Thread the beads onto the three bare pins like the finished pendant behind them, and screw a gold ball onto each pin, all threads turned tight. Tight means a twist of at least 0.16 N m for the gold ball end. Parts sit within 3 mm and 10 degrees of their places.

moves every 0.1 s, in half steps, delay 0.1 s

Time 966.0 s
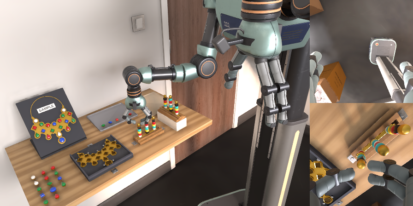C529 R471656487500600500600500498018t500482629i512517631m488517630e547601511 L542557355500600500471500596126t500575645i512426647m488426647e617509334

R501516504
R500520503
R501516502
R501510502
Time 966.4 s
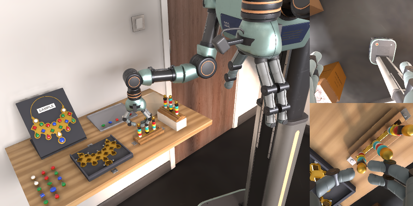C529 R471659487500600501600500498018t500482629i512517631m488517630e547601511 L542557355500600500471500596126t500575645i512426647m488426647e617509334

R501506502
hold
hold
hold
hold
R501498502
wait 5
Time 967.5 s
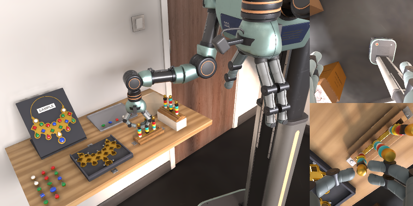C529 R471661487500600501600500498018t500482629i512517631m488517630e547601511 L542557355500600500471500596126t500575645i512426647m488426647e617509334

Rt500505500i500495500m500495500
hold
Ri500495500
Rt500503500i500495500m500495500
Rt500498500i500500499m500495500
Rm500495500
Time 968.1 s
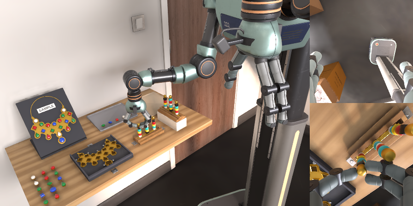C529 R471661487500600501600500498009t500486630i512513631m488511630e547601511 L542557355500600500471500596126t500575645i512426647m488426647e617509334

Ri500501499m500495500
Rt500501500m500498500
Rt500506497i500495498m500497498
Rt500512493i500490495m500494495
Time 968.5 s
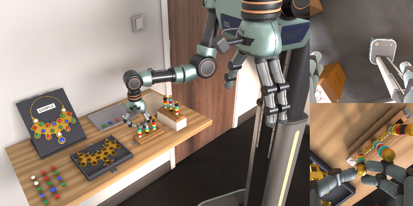C529 R471661487500600501600500498008t500485629i512514631m488506630e547601511 L542557355500600500471500596126t500575645i512426647m488426647e617509334

R501498502t500513492i500488494m500492494
Rt500510494i500489494m500495496
Rt500507497i500490496m500499501
Rt500505497i500491496m500502502
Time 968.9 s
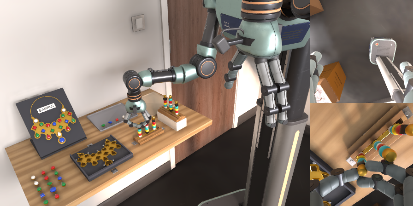C529 R471661487500600501600500498002t500488629i512514631m488500626e546601511 L542557355500600500471500596126t500575645i512426647m488426647e617509334

Rm500502502
hold
Rt500506497i500490496m500499501
R500500503498508501500
R498500504498524501500
R496500505498536501500
R497500502500540500500
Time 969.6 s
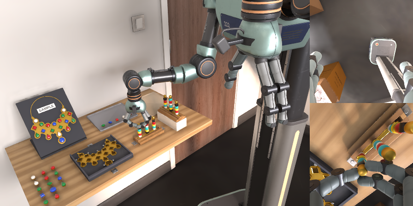C529 R470661487500600500600500490001t500489629i512513631m488501628e546601511 L542557355500600500471500596126t500575645i512426647m488426647e617509334

R498500501500530500500t500508496i500489495m500498499
R500498503500514500500i500488495
Rt500510495i500487494m500497498
Rt500511493i500485492m500496497
